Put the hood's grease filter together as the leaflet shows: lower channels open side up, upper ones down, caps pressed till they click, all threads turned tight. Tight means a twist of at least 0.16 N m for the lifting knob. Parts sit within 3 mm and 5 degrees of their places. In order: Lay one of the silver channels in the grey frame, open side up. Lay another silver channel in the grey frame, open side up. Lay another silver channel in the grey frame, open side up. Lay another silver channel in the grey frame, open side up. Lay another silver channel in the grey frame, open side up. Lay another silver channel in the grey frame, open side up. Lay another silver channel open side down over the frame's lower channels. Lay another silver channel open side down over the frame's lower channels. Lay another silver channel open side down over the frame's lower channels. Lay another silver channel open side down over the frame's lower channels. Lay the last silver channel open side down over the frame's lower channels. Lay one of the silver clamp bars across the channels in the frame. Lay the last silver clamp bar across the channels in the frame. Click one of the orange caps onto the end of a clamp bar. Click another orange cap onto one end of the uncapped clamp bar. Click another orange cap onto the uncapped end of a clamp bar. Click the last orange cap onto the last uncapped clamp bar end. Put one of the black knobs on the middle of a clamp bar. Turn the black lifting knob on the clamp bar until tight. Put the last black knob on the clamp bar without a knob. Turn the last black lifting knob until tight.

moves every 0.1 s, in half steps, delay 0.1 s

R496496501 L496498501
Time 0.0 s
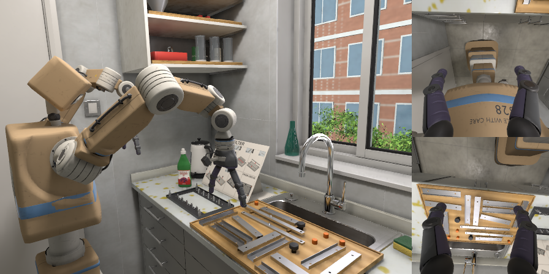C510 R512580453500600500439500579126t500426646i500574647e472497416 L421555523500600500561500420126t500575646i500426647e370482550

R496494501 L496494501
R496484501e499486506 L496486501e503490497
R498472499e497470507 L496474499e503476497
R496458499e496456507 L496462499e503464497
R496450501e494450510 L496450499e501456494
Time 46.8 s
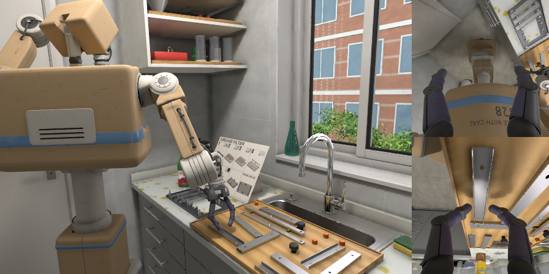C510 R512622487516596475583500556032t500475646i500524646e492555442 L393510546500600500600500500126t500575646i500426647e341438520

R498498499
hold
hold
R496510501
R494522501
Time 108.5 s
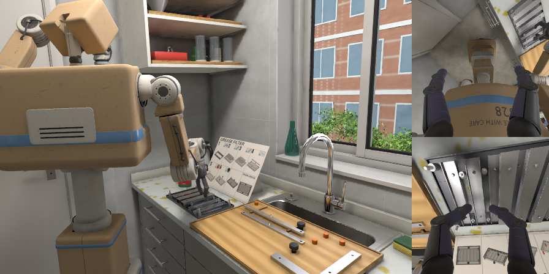C510 R493619559510599502461502592032t500476646i500524646e477569493 L393510545500600500600500500126t500575646i500426647e341438520

R559496400495532495500
R557496402495534495500
R557496402497534495500
R557498400497534495500
R556498398495534495500e510492438
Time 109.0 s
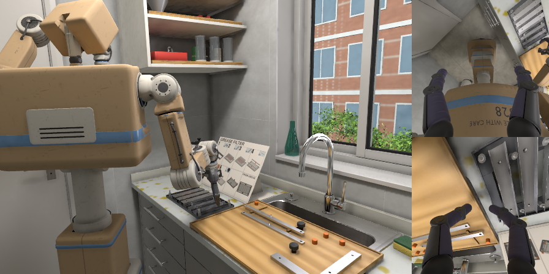C510 R509619534513599496489506599032t500476646i500524646e480569474 L393510546500600500600500500126t500575646i500426647e341438520

R555498401494534493500e508490445
R557496400494532493500e500490449
R555496401495532495500e492490457
R554498399495534495500
R553498401496534493500
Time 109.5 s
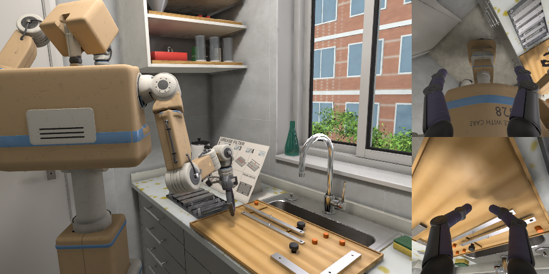C510 R523619508515598488519509598032t500476646i500524646e479567460 L393510546500600500600500500126t500575646i500426647e341438520

R552498399496534493500
R552498399496532493500
R554498397496534493500
R550498400496532493500
R550498398498532492500
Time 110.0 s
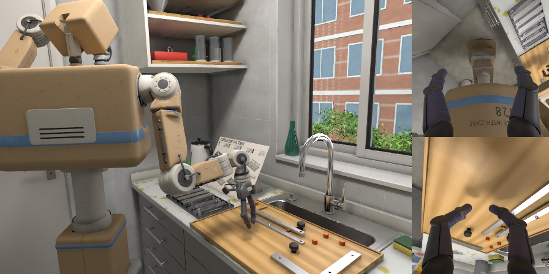C510 R538619482515597481548509587032t500476646i500524646e475566455 L393510546500600500600500500126t500575646i500426647e341438520

R548498398498532492500
R547498396498532492500
R548498398498530490500
R547500394500532492500
R543500395500530492500
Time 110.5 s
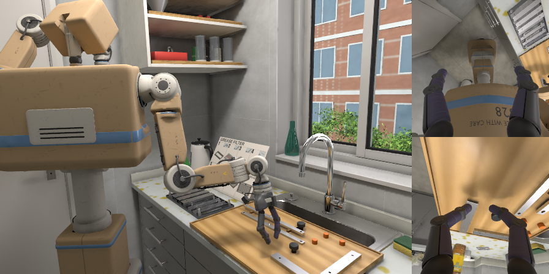C510 R550619456515596477570506571032t500476646i500524646e476567459 L393510546500600500600500500126t500575646i500426647e341438520

R540502400500528492500
R536504409500526492500
R527510432501522494500
R518514455501514496500
R509512477500508498500
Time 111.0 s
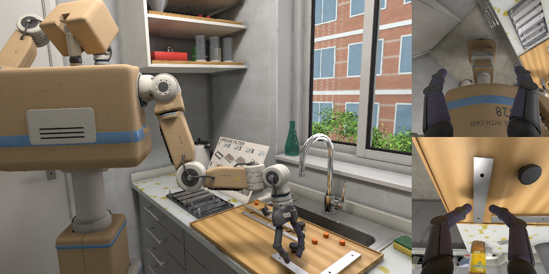C510 R559621434515596475585501553032t500476646i500524646e486566463 L393510545500600500600500500126t500575646i500426647e341438520

R502504491
hold
hold
R498510500500498498500
R498522500
R498526500
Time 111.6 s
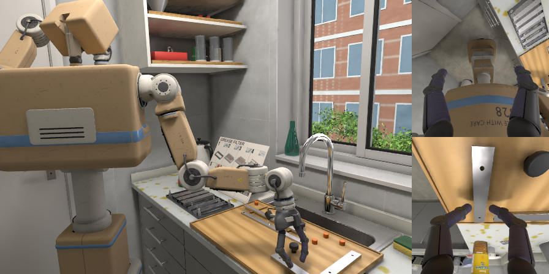C510 R560623432515596475586500551032t500476646i500524646e488566464 L393510546500600500600500500126t500575646i500426647e341438520

R498520500
R498512499
R498506499
hold
hold
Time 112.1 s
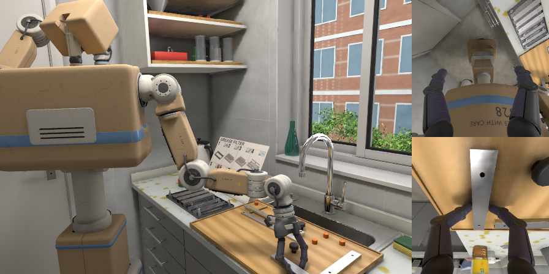C510 R560628432515596475586500552032t500476646i500524646e488566467 L393510546500600500600500500126t500575646i500426647e341438520

Rt500504500i500496500
hold
R498498499t500504500i500496500
Rt500503499i500495498
Rt500512496i500481493
Rt500521491i500469486
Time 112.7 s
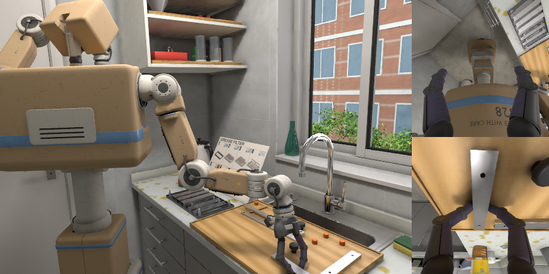C510 R560628432515595475586500552026t500478646i500522646e488566467 L393510546500600500600500500126t500575646i500426647e341438520

R498494499t500524489i500466483
R498480500t500524489
R496462507500498500500
R487452530499488502500
R474452557495478503500
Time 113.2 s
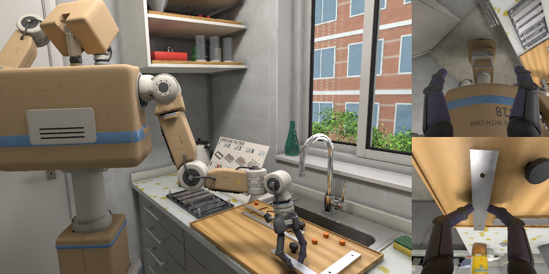C510 R560624434516595475585500553023t500480645i500520646e487566466 L393510546500600500600500500126t500575646i500426647e341438520

R464466584495472505500
R458484600495468505500
R455494605497466505500
R451498606497466503500
R449498607499466502500
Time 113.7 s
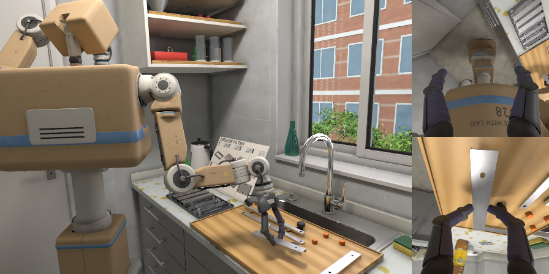C510 R551618457519595474568506573023t500480645i500520646e476567458 L393510546500600500600500500126t500575646i500426647e341438520

R449498605499464504500e499490471
R448498603501464504500e511490477
R446498603502464501500
R446498603502464501500
R445498599503464503500
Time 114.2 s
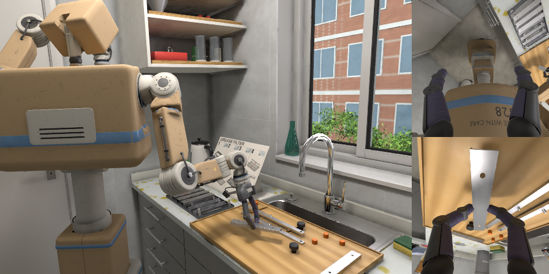C510 R537619484525595479543508590023t500480645i500520646e476563449 L393510546500600500600500500126t500575646i500426647e341438520

R443496598505464503500
R439496601505462503500
R439496601505462503500
R441494598507462503500
R441494598506462501500
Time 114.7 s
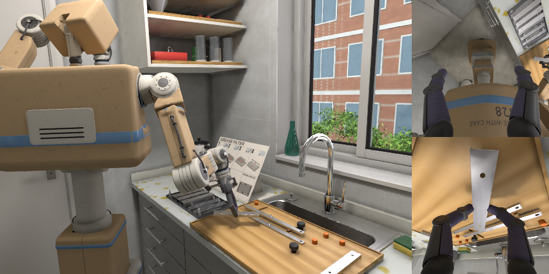C510 R523619509528595490512507599023t500480645i500520646e486562451 L393510546500600500600500500126t500575646i500426647e341438520

R439496599504462501500
R439496599504462501500
R439496599505462503500
R439496599505464503500
R439496599506464501500
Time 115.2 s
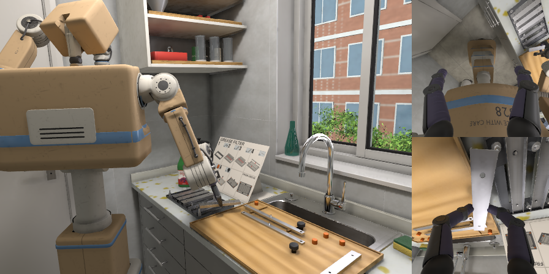C510 R508619535529596502479504598023t500480645i500520646e492565464 L393510546500600500600500500126t500575646i500426647e341438520

R439496599506464501500
R442498594504466501500
R445502587504466501500
R450508577504468501500
R467518551504478501500
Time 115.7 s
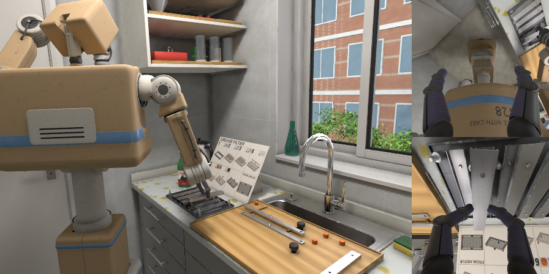C510 R493620559527595514451501587023t500480645i500520646e489567483 L393510546500600500600500500126t500575646i500426647e341438520

R483524525502488501500
R494516508
hold
hold
hold
R499500496
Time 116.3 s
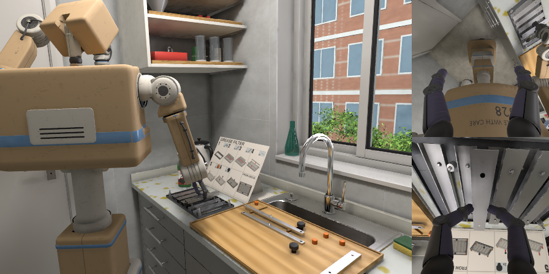C510 R490624565525595517444500583023t500480645i500520646e485568488 L393510545500600500600500500126t500575646i500426647e341438520

R499504494
R499506494
R499508496
R497508497
R497508497
